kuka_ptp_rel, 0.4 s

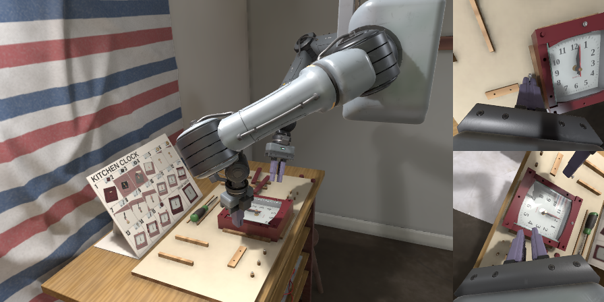R joints 85 44 -128 122 -28 -13 -152, 324 -92 141, 1 47 -88, 82 51 28, 16. L joints 64 40 -100 108 -59 -28 -55, 378 134 90, 9 -14 -99, -42 -90 9, 2. Torso joints 730. Base. Camera -9 960 697, 41 -83 -37, -90 -42 -6

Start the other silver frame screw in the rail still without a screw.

L: PTP_REL {A1 -4.53, A2 7.32, A3 -4.93, A4 4.55, A5 29.84, A6 7.71, A7 -46.00}
L: GRIP(0.0)
